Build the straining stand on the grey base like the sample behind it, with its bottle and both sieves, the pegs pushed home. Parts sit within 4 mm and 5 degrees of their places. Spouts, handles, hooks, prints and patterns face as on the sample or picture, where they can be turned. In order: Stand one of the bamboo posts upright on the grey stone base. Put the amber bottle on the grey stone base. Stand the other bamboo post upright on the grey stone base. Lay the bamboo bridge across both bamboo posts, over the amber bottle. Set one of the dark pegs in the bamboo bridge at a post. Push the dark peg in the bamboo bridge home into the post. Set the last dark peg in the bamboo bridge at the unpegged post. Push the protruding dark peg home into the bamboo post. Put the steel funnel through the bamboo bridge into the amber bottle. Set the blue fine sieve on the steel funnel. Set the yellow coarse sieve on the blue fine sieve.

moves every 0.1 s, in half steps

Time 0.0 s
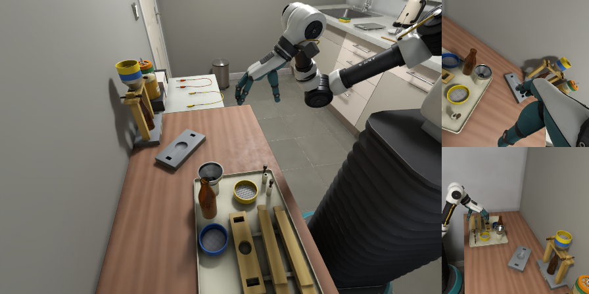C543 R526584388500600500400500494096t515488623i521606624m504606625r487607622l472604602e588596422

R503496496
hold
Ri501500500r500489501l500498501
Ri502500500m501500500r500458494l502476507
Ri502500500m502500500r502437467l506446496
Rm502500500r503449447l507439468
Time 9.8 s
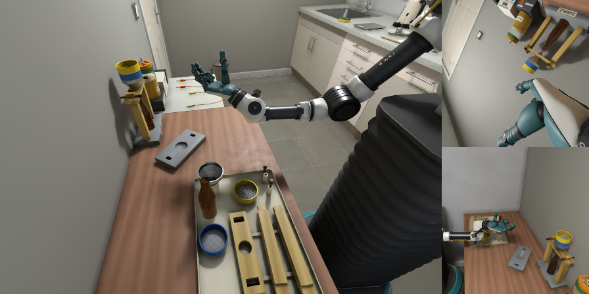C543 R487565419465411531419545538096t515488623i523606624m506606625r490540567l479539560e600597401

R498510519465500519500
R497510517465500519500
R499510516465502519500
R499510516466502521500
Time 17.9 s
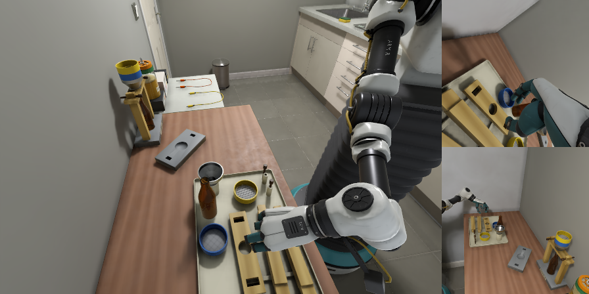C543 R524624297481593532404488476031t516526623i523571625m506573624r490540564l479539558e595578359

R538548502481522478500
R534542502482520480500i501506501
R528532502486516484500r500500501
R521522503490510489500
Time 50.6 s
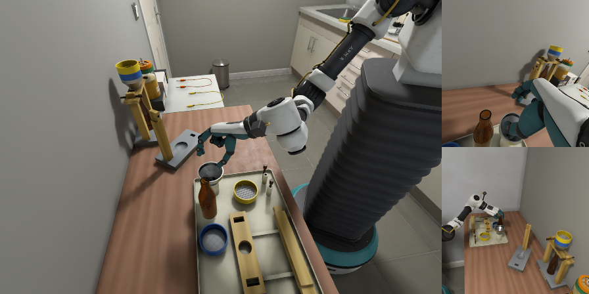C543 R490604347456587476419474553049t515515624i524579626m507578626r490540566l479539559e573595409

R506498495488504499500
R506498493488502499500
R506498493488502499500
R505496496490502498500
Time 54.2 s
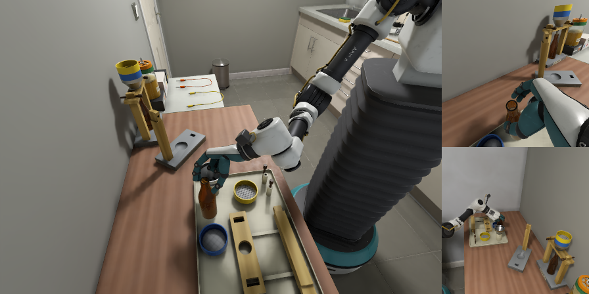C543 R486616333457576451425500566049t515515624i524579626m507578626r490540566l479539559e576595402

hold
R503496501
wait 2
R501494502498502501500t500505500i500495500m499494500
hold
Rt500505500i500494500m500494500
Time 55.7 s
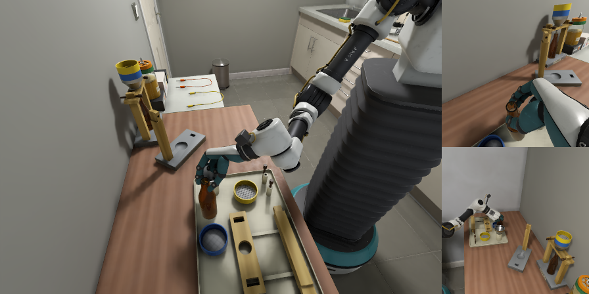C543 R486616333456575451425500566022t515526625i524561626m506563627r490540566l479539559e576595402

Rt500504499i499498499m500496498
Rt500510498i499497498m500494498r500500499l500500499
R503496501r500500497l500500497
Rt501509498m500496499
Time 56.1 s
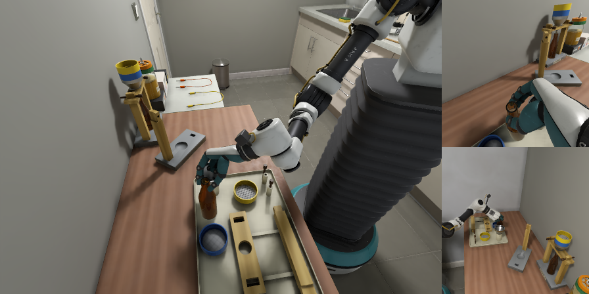C543 R486616333456575451425500566020t515526625i524560625m506562626r490540565l479539558e576595402

Rr500500497l501500497
Rr500500497l501501498
hold
hold
R503476501r500501498l500501499
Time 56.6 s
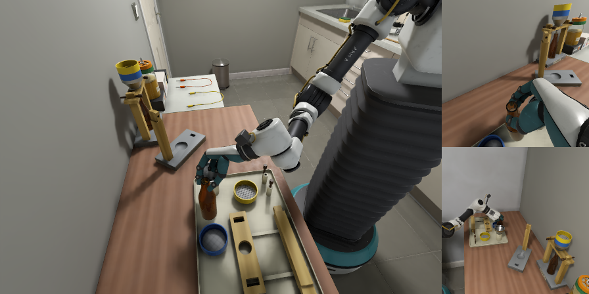C543 R486616333456575451425500566020t515527625i524561625m507562626r490540561l479540555e576595402

R500456500
R478440495495504503500
R455440493491510504500i499496499m499494498l500500499
R427440505492518506500t501509498r499501499
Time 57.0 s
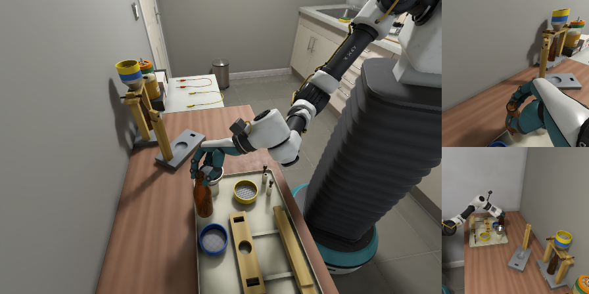C543 R481607332454573450427501569020t515527625i524561625m506562626r490541559l479541554e572591399

R416446524495526503500t501510498i499495499r499501498l500501499
R421458557500532500500l500501499
R440472584504536498500r500501498l500501499
R459482605505540497500l500500499
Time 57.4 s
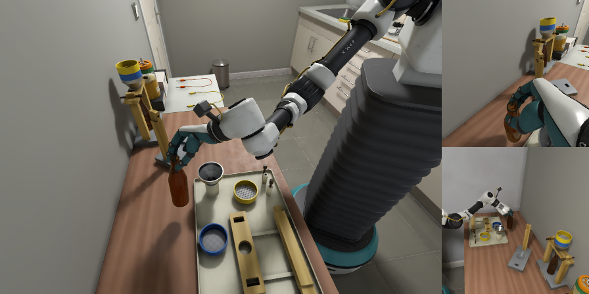C543 R465599342444573460442502582020t515527625i524560626m506562626r490542558l478542552e563583395

R475486611505540497500
R490494611505540496500
R497496607503542496500
R503500605503542496500
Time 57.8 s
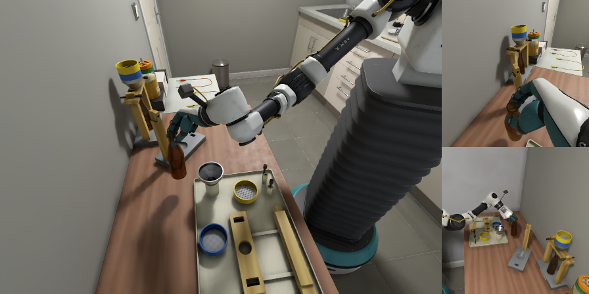C543 R461599364437575478468500595020t515527625i524560626m506562626r490543557l478541552e558581403

R505500604503542496500
R504502607503542496500
R497504607504540498500
R485508609504540498500
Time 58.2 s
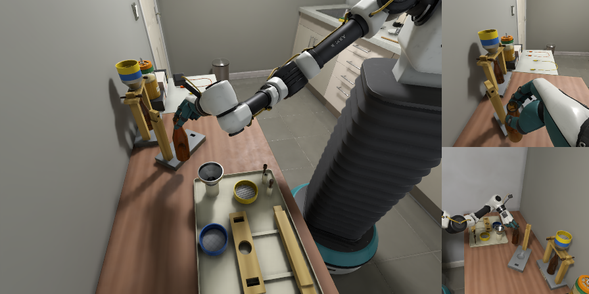C543 R461600386435576498495499600020t515527625i524560626m506562626r490543557l478541552e554578411

R474508605502536499500
R465508590499530503500
R465510572498522505500
R476516547497514504500
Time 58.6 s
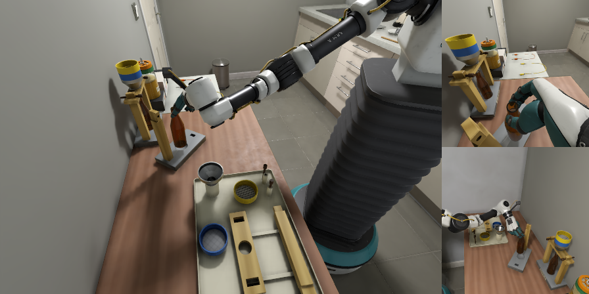C543 R453603405436576511517499599020t515527625i524560626m506562626r490543557l478541552e550573413

R490522525498508501500
R499514507
hold
hold
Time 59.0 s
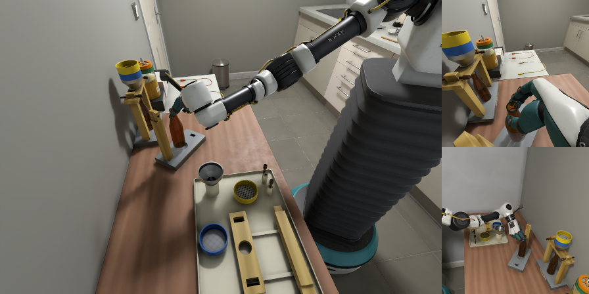C543 R451607408436576513520500598020t515527625i524560626m506562626r490543557l478541552e550573411

hold
hold
Rt500510498m500494497
hold
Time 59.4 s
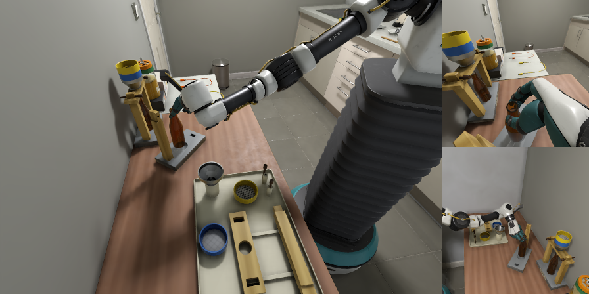C543 R452607408436576513520500598020t515526625i524560626m506562626r490543557l478541552e550573411

R505494502
hold
R505494502
hold
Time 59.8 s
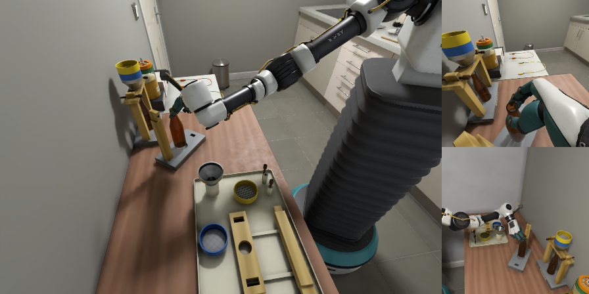C543 R452606408436576513520500598020t515526625i524560626m506562626r490543557l478541552e550573412

hold
R505506502
R506516504
R506518504502500499500
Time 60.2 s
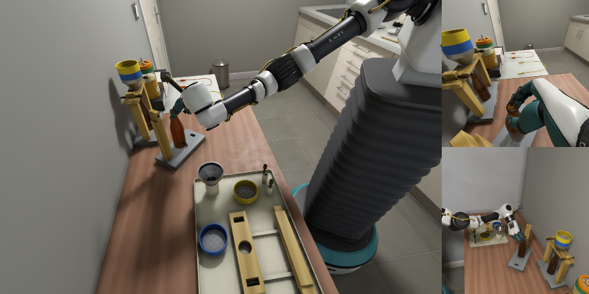C543 R452609408436576513520500598020t515526625i524560626m506562626r490543557l478541552e550573411

R504512503
R504508500
R504508500
R504506500
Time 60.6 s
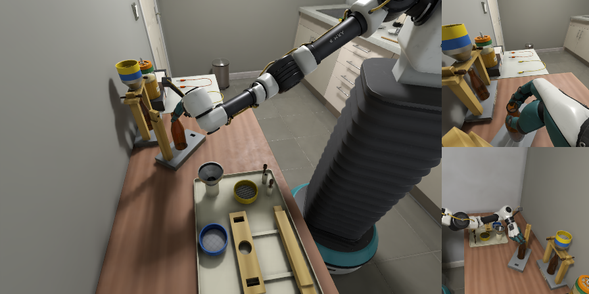C543 R452612408436576514520499598020t515526625i524560626m506562626r490543557l478541552e551574410

R504506500
hold
hold
hold
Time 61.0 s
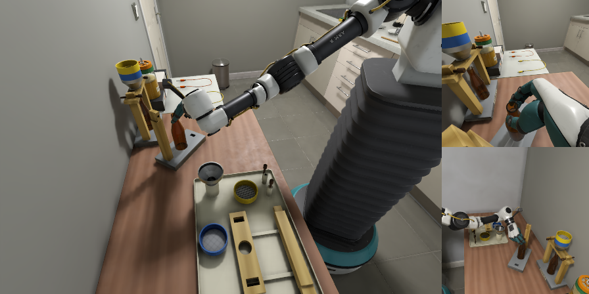C543 R452613408436576514520499598020t515526625i524560626m506562626r490543557l478541552e551574409

hold
Rt500505499i500498499m500497499
Rt499500500i500499500m500500501
Rt500498500i500502500m500502500
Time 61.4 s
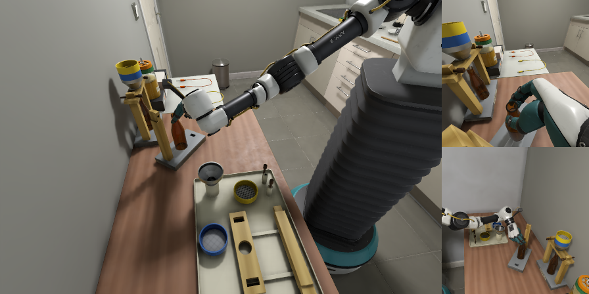C543 R452613408436576513520499598021t515525625i524561626m506562626r490543557l478541552e551574409

Rt500496500i500504500m500504500
Rt500491499i501514499m500512499r500500502l500500502
Rt500487499i500518499m500516499r500498503l501498503
Rt500492500i499513500m500512500r500497504l500499502
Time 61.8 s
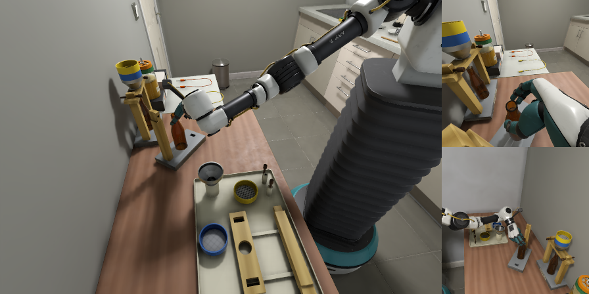C543 R452613408436576513520499598046t515515624i525576625m506576625r490541559l478540554e551574409

Rt500497500m500506500r500499503l501498503
R504496503t500501500r500500502l501498503
Rr500500502l501498503
Rr500500502l500500502
Rr500500502
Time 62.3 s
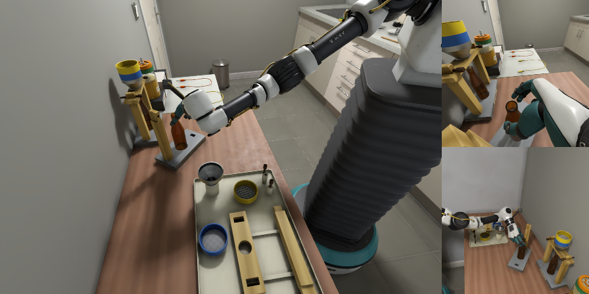C543 R452613408436576513520499598050t515514624i523579626m506579625r490540563l478538558e551574409

Rr500500502l500501501
Rr500500502l501500502
Rr500500502
R504494500
R513486499
R521476497
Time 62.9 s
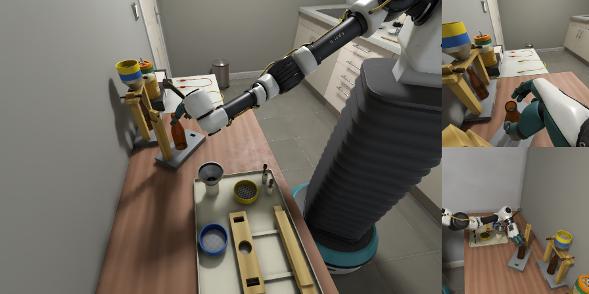C543 R453612408436576514520499598050t515514624i523579626m506579625r490540566l479539560e551574410

R527468496
R530466497
R527468496
R521474497
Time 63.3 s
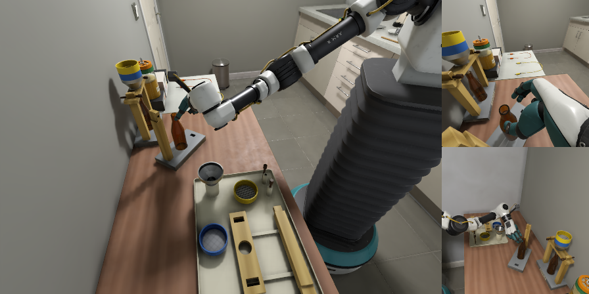C543 R458606407436576513520499598050t515514624i523579626m506579625r490540566l479539560e552575417

R513486499
hold
R503496501
hold
hold
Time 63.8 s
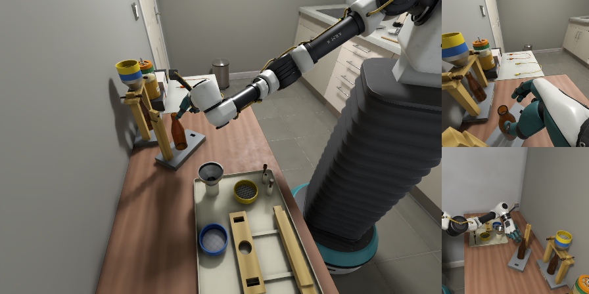C543 R458606407436576513520499598050t515514624i523579626m506579625r490540566l479539560e552575418

R515492489503496496500t500503500i500499500m500499500
R527490476506490490500t500507499i500496499m500496499r500500498l500501498
R539488460508484483500t500502500i500499500m500499500r500499500l500501500
R543490451509478481500t500505500i500497500m500497500r500500499l500501499
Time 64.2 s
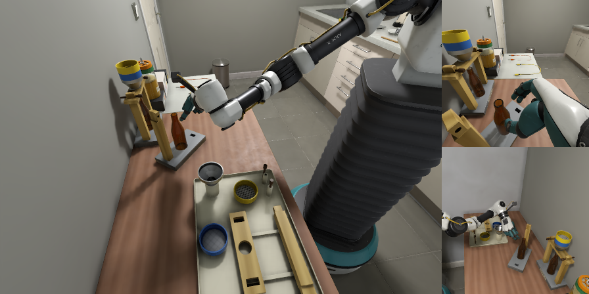C543 R464604402441580512512494599043t515519624i523577625m506577625r490540565l479539559e553577418

R544494438508472479500t500499500i500500501m500499500r500500501l500500501
R540502435508468479500t500499500i500499500
R538506427505466478500
R537508429506466480500
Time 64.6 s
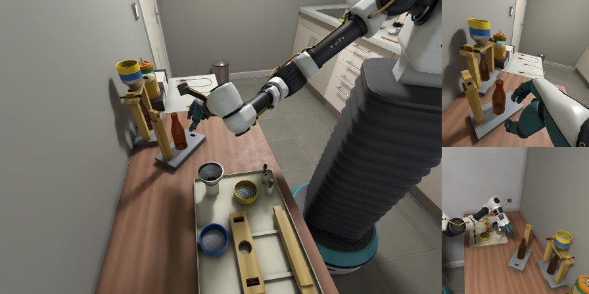C543 R472606388452588504489490599042t515518624i523575625m506576625r490540566l479539560e556580414

R540510426506464480500
R540512426504464480500
R544512424505464482500
R546512423505464482500
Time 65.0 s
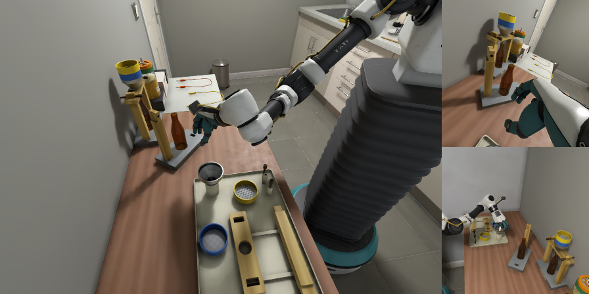C543 R480609373464593497464488592043t515518624i523575625m506576625r490540566l479539560e561585408

R550514423506462484500
R552514423506462484500
R555516425507462486500
R555514425505462487500
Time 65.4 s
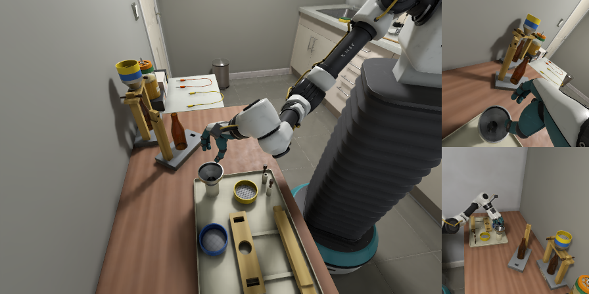C543 R491613357476597494440490579043t515518624i523575625m506576625r490540566l479539560e568589400

R559516424505462487500
R560516425505462487500
R562518425506462489500
R564520426506462490500
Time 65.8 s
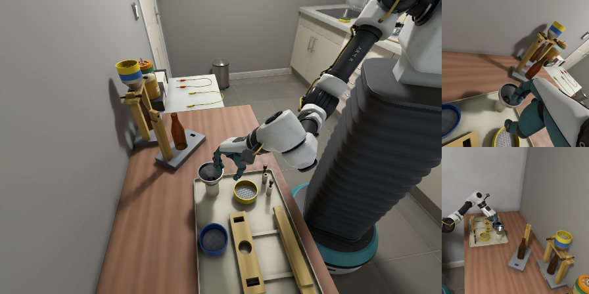C543 R503617342486599493420493560043t515518624i523575625m506576625r490540566l479539560e577592392

R565520427506462490500
R567520426506460490500
R569522426505460491500
R570526427506460493500
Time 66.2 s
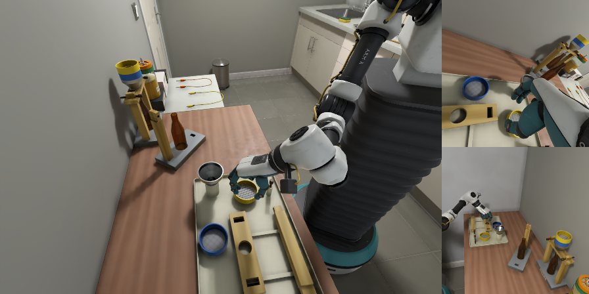C543 R516622327494600495407496536043t515518624i523575625m506576625r490540566l479539560e587594385

R572528427505460491500
R572528427506460493500
R578530426504460494500
R581530429504460498500
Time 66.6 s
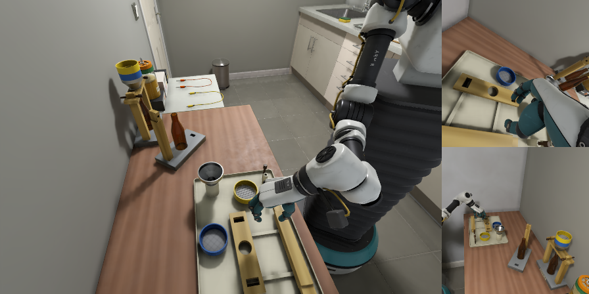C543 R531628312500600498400500509043t515518624i523575625m506576625r490540566l479539560e597595378

R580530436502464499500
R571526444501468502500
R556522458499476503500
R540514472499482503500
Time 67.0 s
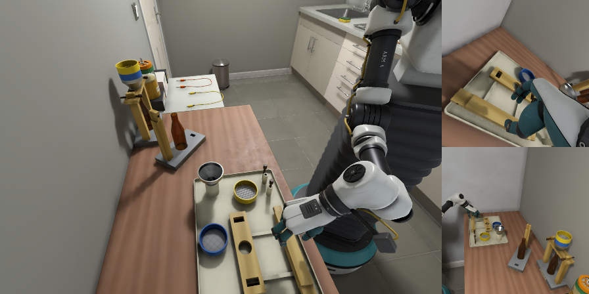C543 R543634301499600499401499489043t515518624i523575625m506576625r490540566l479539560e607595375

R522506485
hold
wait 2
R503496501500500500500
R503498501
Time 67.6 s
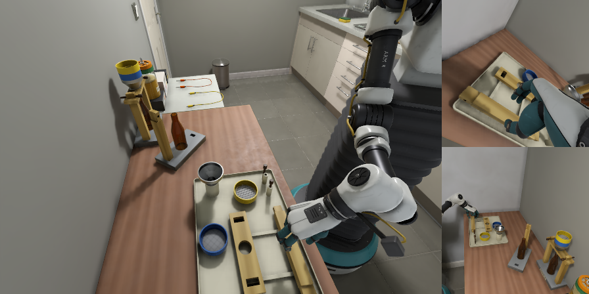C543 R545635300499600499401499486043t515518624i523575625m506576625r490540566l479539560e609595374

R503514501
R503530501499500498500
R501544502
R501544502
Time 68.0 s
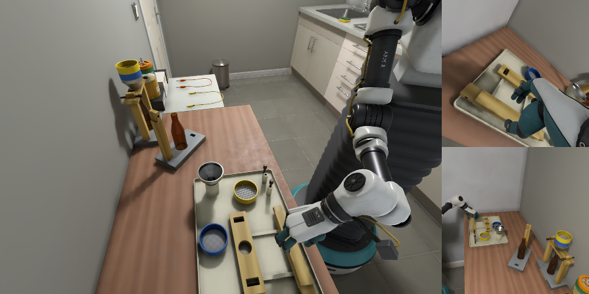C543 R545640300500600499401499486043t515518624i523575625m506576625r490540566l479539560e608595375

R503538501
R504530500500500500500
R503524501
R503520501
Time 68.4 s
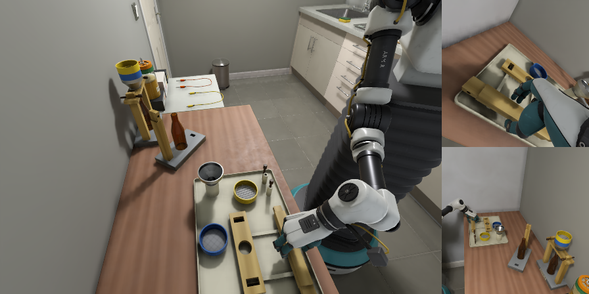C543 R545648300500600499401500486043t515518624i523575625m506576625r490540566l479539560e608595375

hold
R503500501
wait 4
R501498502
hold
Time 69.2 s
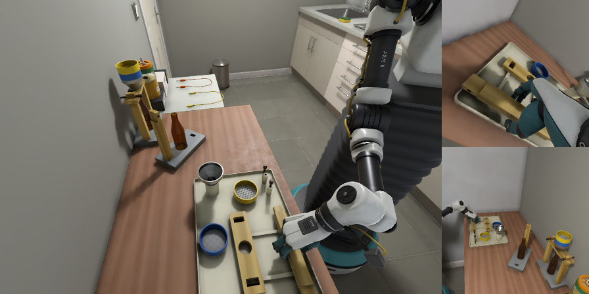C543 R545649300500600499401500486043t515518624i523575625m506576625r490540566l479539560e608595375

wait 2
Rt500504500i500495500m500496500
hold
Ri500495500m500496500
Rt500504500i500495500m500496500
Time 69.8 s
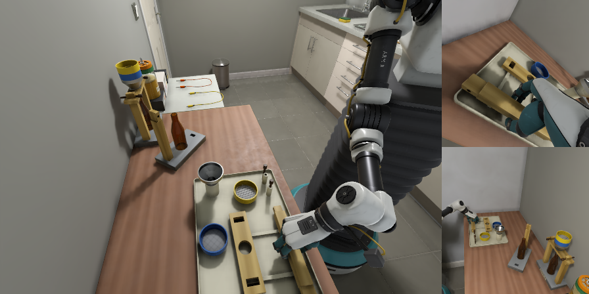C543 R545649300500600499401500486035t515521624i523571625m506572625r490540566l479539560e608595375

Ri500495500m500496500
Rt500503500i500495500m500496500
Rt500499500i500500499m500496500
Ri500501500m500496500
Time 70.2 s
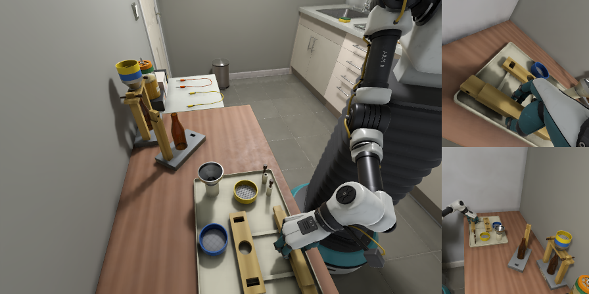C543 R545649300500600499401500486030t515522624i524567626m506568625r490540566l479539560e608595375

Rt501509499i500495499m500497499
Rt502527493i499486497m500491496r500500498l500500498
Rt504540484i497480493m499484492r500500497l501500497
Rt505542481i497478492m499481491
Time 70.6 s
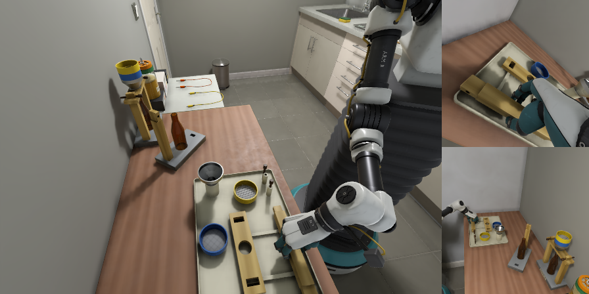C543 R545649300500600499401500486027t515525624i524566625m506567625r490540564l479539558e608595375

Rt505542481i497477491m499480491r500500497l501501497
Rr500500497
Rl500500498
Rr500500497l500500498
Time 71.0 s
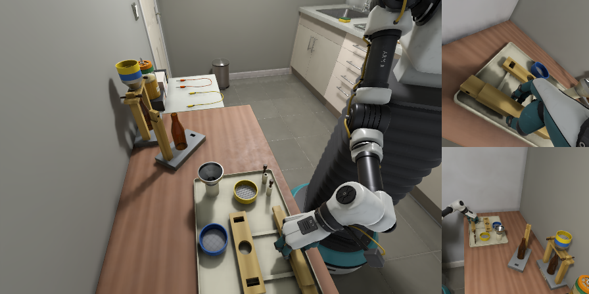C543 R545649300500600499401500486026t515525624i525566625m506567625r490540561l479540555e608595375

hold
R502492499r500501497l500501498
R501476502
R496454506503498501500
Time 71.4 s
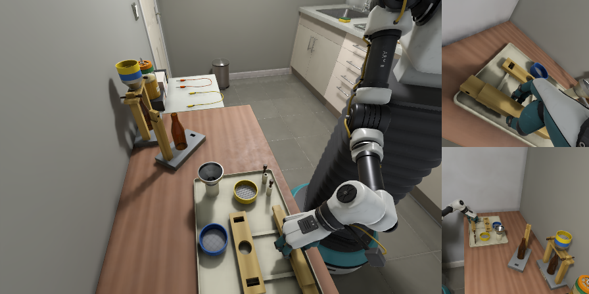C543 R545647300500600499401500486026t515525624i525566625m506567625r490541558l479541553e608595375

R485434520512496503500t506541481r500501499l500501498
R471426536522492505500
R457434549531486505500
R448446560536484505500i496477491r499501499
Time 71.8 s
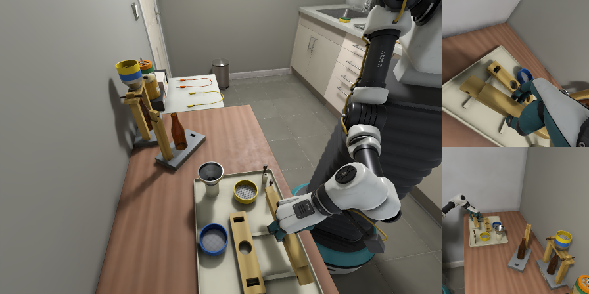C543 R538635308496599515402500479026t515526624i525566625m506567625r490542557l478542551e605595375

R448456564537484504500
R450456568538482506500
R453458569537482507500
R458460571537482509500
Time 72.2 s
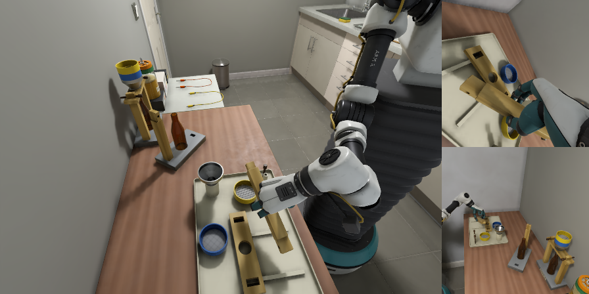C543 R527627322489592539405503468026t515526624i525566625m506567625r490542556l478542551e598595378

R462464569536482512500
R463466568536480512500
R468468568535480514500
R471470565535482514500
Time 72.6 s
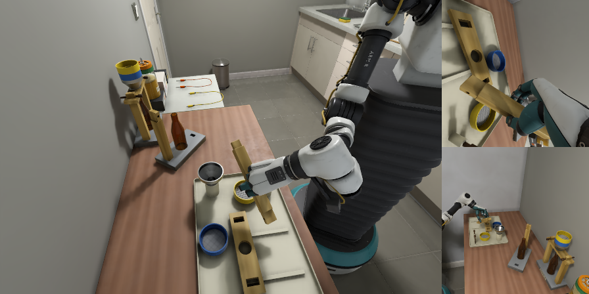C543 R519620337475578558410504456026t515526624i525566625m506567625r490542556l478542551e594597384

R474474563535482514500
R475474560535482512500
R476476562536482512500
R475480560536482512500
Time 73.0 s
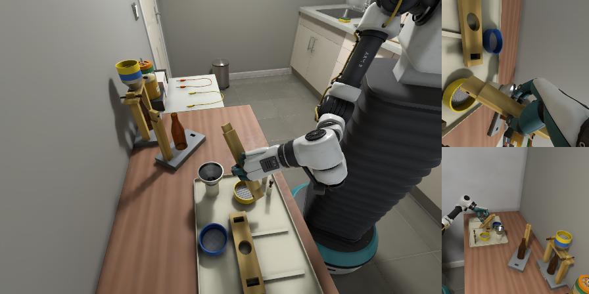C543 R513615349462559571416509447026t515526624i525566625m506567625r490542556l478542551e592600393

R477482559538484511500t507541481i495476491r500501500
R477482559538484511500
R478484557538484511500
R480486556538484511500
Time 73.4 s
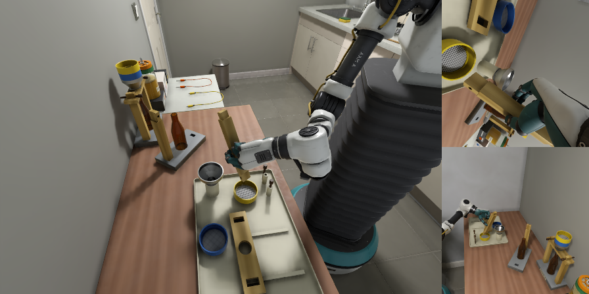C543 R508612361450536578421518441026t518526624i523567626m505566625r490543556l478542551e590602403

R480488556537484509500
R480488556537484509500t503541481
R479490554539486508500
R480492551539486508500
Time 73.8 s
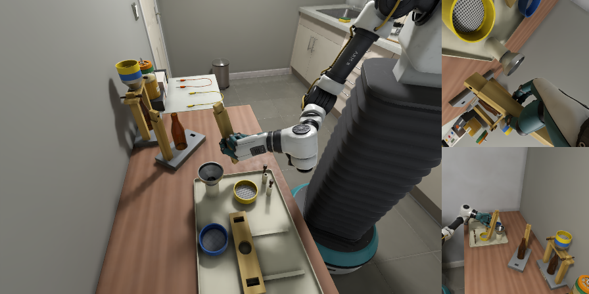C543 R503609372440512579426530439026t518526624i523567626m505565625r490543556l478542551e587603414

R482492551539486508500
R482492551539486508500
R481494549539488508500t502541481m500482492
R482496546538488506500
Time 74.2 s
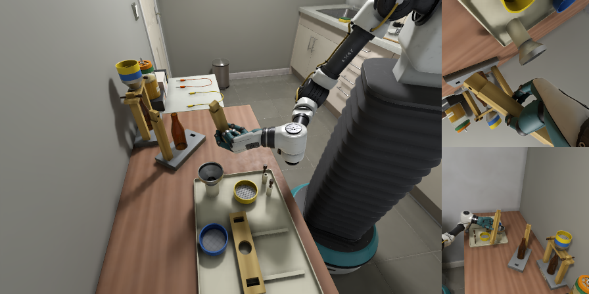C543 R498608382433488573430542442026t517526624i523567626m505566625r490543556l478542551e585601426

R481496544538488506500
R483496543538488506500
R483496543540488505500
R483496543540488505500
